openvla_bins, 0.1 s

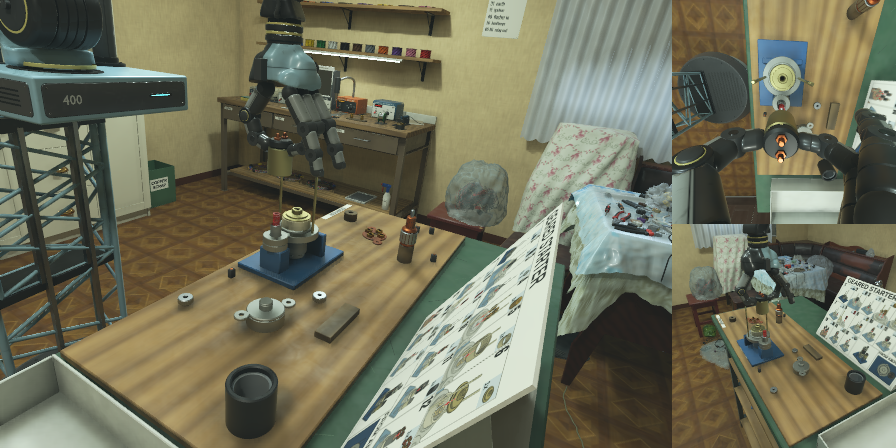R -96 -127 721, -7 92 37, 85 25 -45, 35, tips 0 -34 158, 30 100 174, 0 24 159, -30 95 176. Base. Camera 426, 10 -92 -38

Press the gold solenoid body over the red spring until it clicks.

128 132 129 128 128 128 33 128 128 128 128 128 128 128 128 128 128 128 128 128 128 128
